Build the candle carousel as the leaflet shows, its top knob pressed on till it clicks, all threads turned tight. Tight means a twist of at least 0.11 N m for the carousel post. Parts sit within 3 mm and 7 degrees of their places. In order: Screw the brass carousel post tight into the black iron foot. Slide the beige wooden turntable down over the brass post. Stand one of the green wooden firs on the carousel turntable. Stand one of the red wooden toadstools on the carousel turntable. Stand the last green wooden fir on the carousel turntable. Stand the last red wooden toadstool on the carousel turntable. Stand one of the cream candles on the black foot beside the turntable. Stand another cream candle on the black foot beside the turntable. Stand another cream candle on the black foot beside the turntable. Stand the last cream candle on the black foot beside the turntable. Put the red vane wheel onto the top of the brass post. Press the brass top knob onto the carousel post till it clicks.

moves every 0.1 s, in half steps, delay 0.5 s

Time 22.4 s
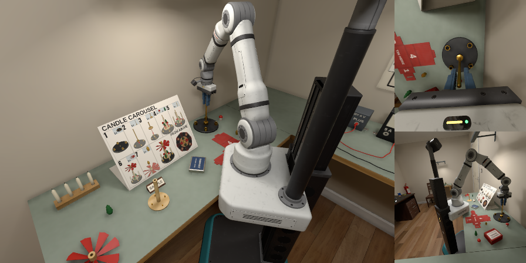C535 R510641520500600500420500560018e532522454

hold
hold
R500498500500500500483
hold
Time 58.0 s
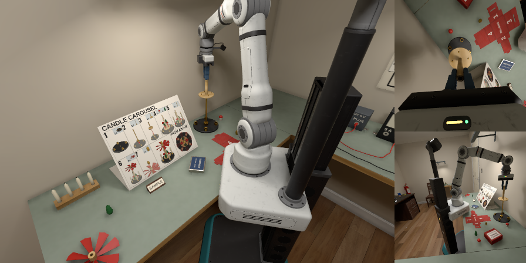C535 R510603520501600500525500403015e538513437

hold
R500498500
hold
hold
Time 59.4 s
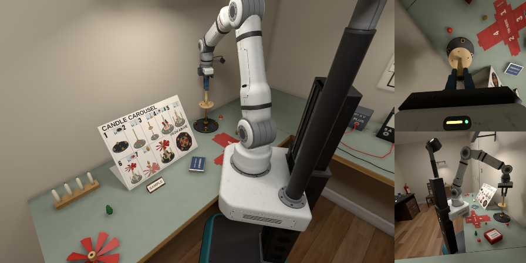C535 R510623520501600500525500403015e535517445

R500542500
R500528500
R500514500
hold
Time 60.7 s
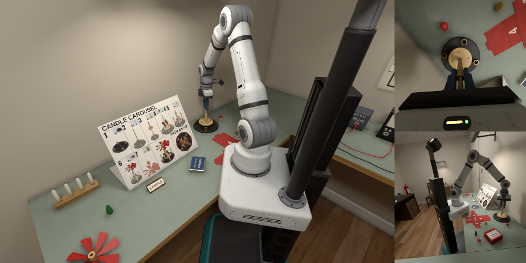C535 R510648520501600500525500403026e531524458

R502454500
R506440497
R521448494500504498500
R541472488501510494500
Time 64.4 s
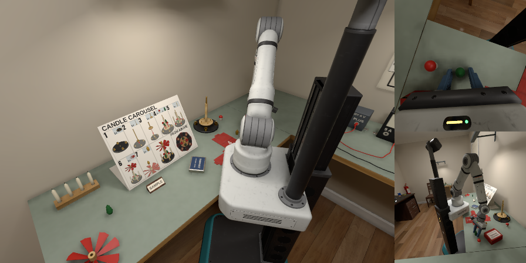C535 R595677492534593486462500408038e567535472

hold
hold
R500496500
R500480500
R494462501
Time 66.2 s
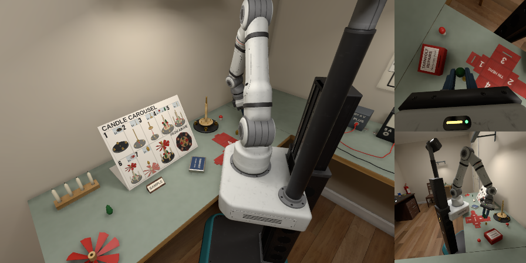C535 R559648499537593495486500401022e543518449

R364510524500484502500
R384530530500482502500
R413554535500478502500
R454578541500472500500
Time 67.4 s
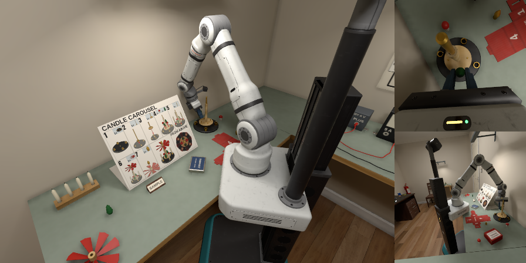C535 R503661517535593513536500407022e513534462

R496516496
R498520496
R500518500
R502516500
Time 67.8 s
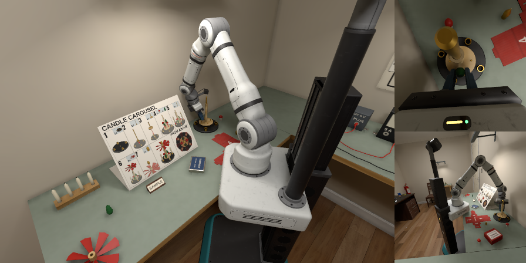C535 R504663518534593515538501408022e513535463

R500514500
R500510500
hold
hold
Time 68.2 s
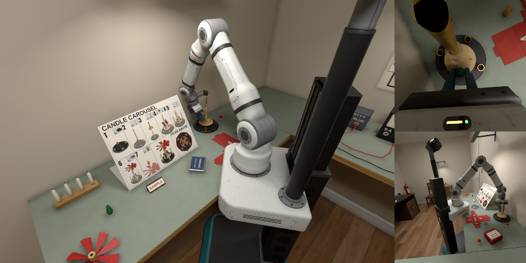C535 R503667517534593515539500408022e511537464

R500502500500500500510
hold
hold
hold
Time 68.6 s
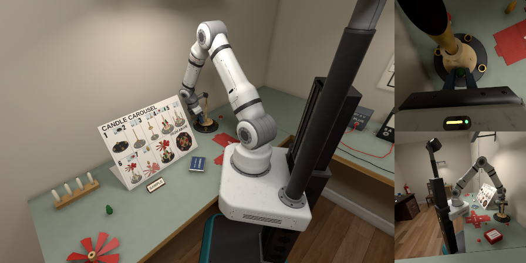C535 R503669517534593515538501408022e511538465

R500500500
hold
R496490498
R492476497
R485448493
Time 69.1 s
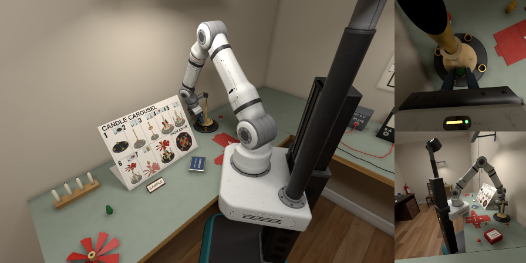C535 R503669517534593515538501408032e511538465

R481420490
R477394490
R477378490498500502500
R483374490
R493378489
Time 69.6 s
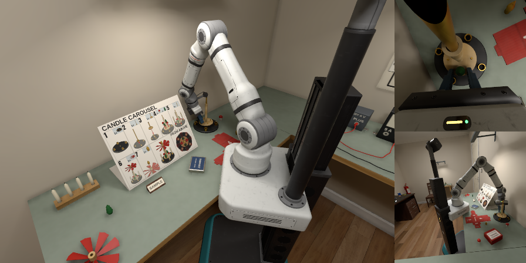C535 R502666517534593515538501408032e511535462

R513398487500500498500
R541426484500500496500
R573460483501500494500
R603490481503500492500
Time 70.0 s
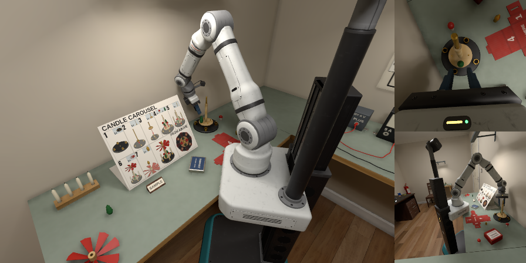C535 R498644515533593515538501408032e517524450

R621518482503500490500
R627536483503502490500
R625544483505502489500
R625548483505500489500
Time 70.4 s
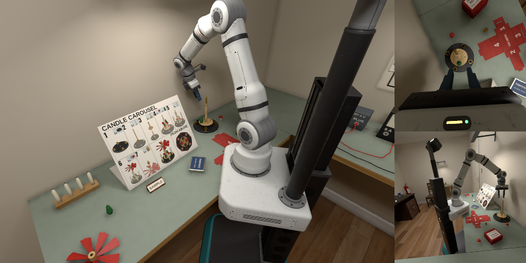C535 R502625512535593515539500408032e526517440

R625550485503500492500
R625552487503500492500
R624554489503500492500
R624554491503500494500
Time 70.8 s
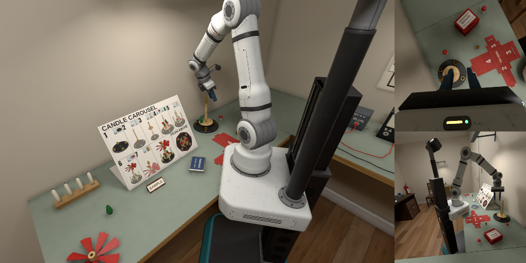C535 R526629508540590517538500407032e534514438

R624556495503500494500
R624556497
R623558500502500496500
R621560502
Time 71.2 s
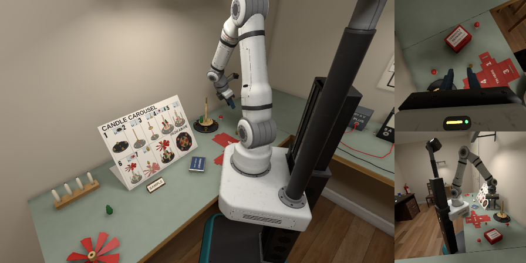C535 R552640505545587519538500408032e540515442

R615560502
R605554505
R585544505
R559530506
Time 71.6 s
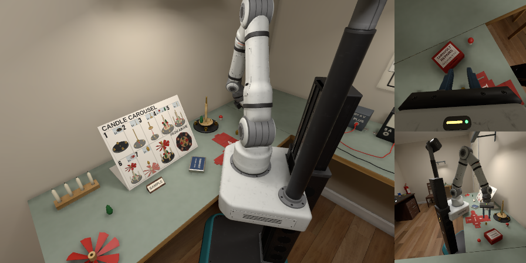C535 R576651504548585520538500408032e550519452

R532518503
hold
R504502502
hold
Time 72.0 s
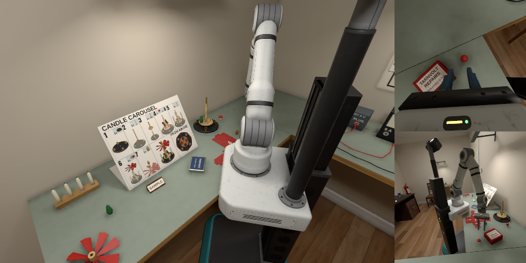C535 R599662504549585520538500408032e564526462

hold
R502512500500500500508
R504526502
R508538503
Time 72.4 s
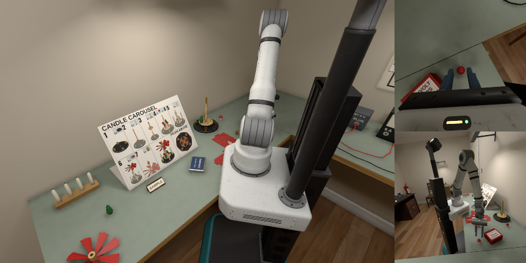C535 R605666504549585520538500408032e567528464

R511542505
R510538503
R508528503
R504514502
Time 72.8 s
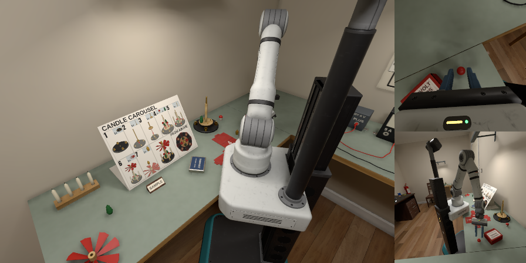C535 R605667504549585520538500408032e568530466

hold
hold
R500500500500500500460
hold
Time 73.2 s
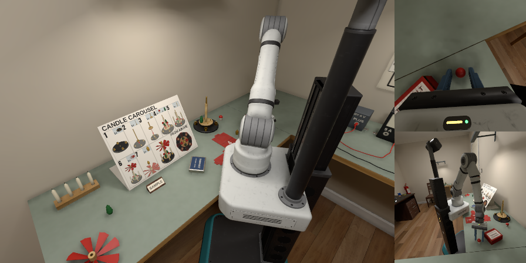C535 R607675505549585520538500408040e571536472

hold
hold
hold
hold
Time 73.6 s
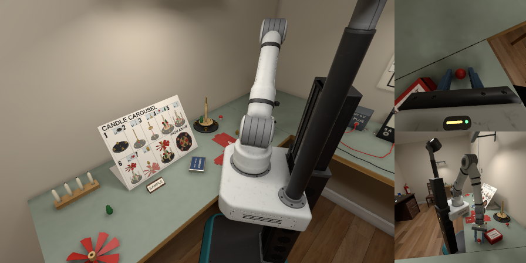C535 R607676505549585520538500408038e571537472

R500496498
R498480500
R494462501500498500500
R474448503500492500500
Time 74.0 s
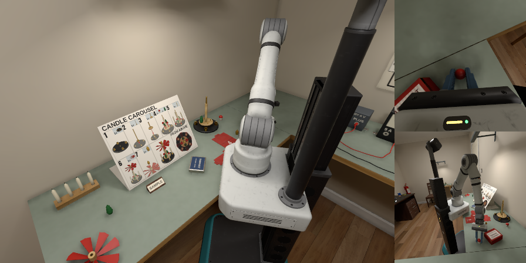C535 R607676505549585520538500408024e572537472

R448444505500486498500
R416440509500476498500
R391440511500468500500
R370452511500462502500
R360470510500458502500
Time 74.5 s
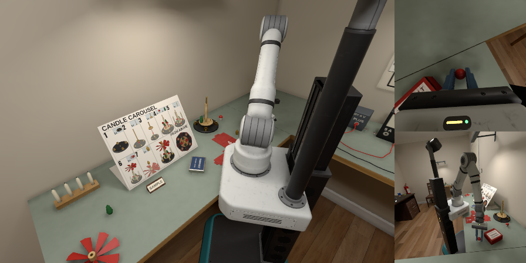C535 R605670506548585521540500408024e569531467

R354488511500458500500
R352500509500458500500
R352510507500458500500
R352516507500456502500
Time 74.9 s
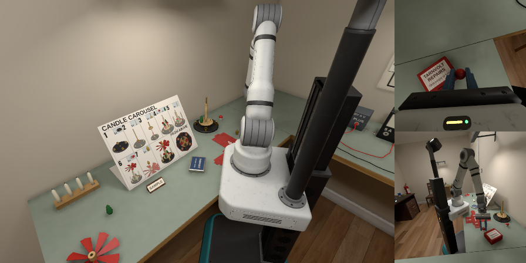C535 R585658507544585531558500419024e556522457

R352516509500456502500
R353516513498456502500
R363516514498458500500
R377514519500462500500
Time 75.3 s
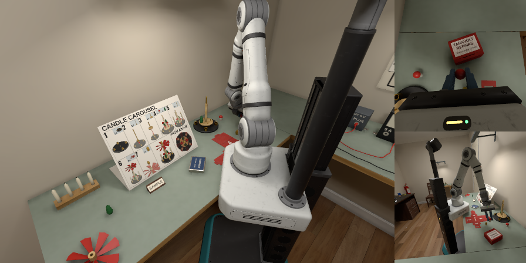C535 R556657509533584542579499439024e541521454

R409510517500470502500
R439506516500480502500
R471502511500490502500
hold
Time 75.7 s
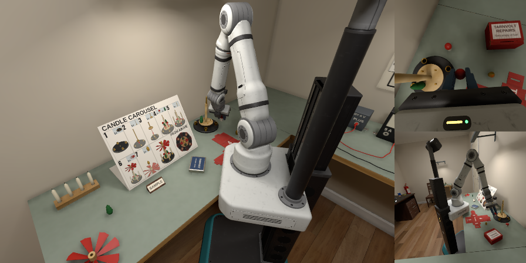C535 R527660512519585550594499465024e528523454

hold
hold
hold
R500510498
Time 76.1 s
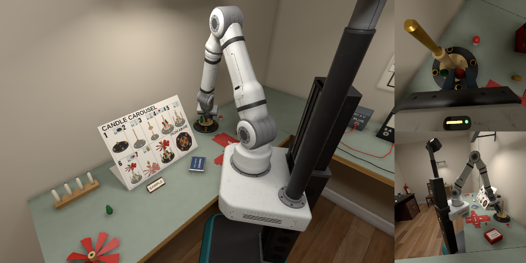C535 R513662514511585552598500480024e522525455

R502520496
R502522496
R500520498
R500518498
R500516500
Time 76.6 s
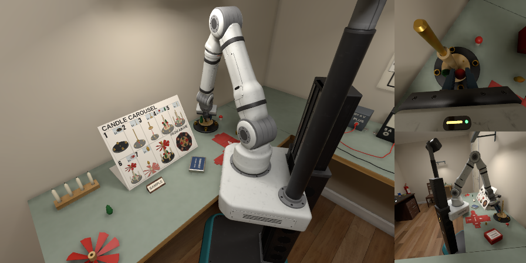C535 R513662515511585552598500480024e522526456

R500510500
hold
hold
R500504500500500500510
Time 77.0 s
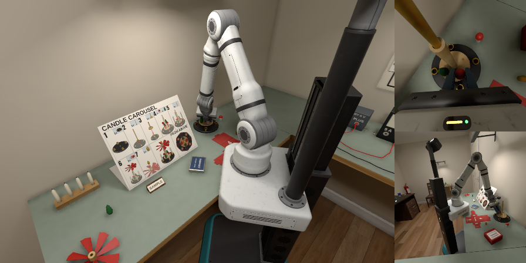C535 R513667514511585552598500480024e520529459

hold
hold
hold
R499490494
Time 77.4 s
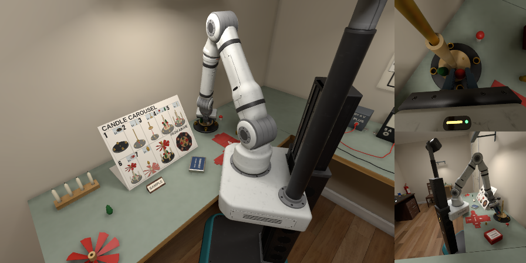C535 R513667514511584553598500480024e519529460

R498474484
R488454465
R472436443500502500500
R456424422500504500500
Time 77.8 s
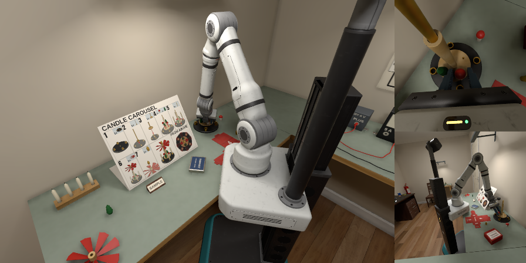C535 R513668514511584553598500480034e519530460

R447416411500504500500
R444414405500504500500
R444414401498504500500
R439420398
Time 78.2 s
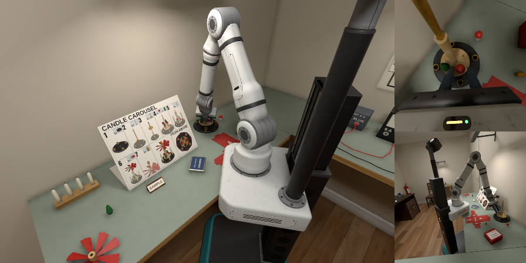C535 R510660507511584553598500480034e520523450

R435428396498498500500
R430444391498492500500
R424460387498486498500
R420478384500480498500
